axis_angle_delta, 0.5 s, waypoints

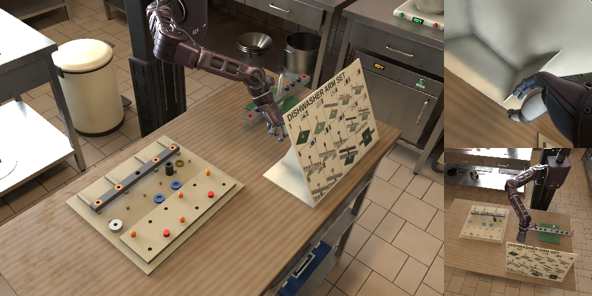R 617 -318 98, 5 -1 -100, 96 -28 5, 28, tips 12 19 104, 20 60 106, 5 60 105, -8 33 55, -18 33 50. Base. Camera 938 -1228 913, -36 64 -68, 86 51 1

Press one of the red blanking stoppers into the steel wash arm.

position: -5.8 -19.3 -2.1; rotation: 0.04 0.06 -1.00 4.9; gripper: 2.8; thumb: 0.0 -0.1 0.0; middle: 0.0 0.1 0.0; ring: 0.0 0.0 0.0; little: 0.0 0.0 0.0
base: 0.0 0.0 0.0
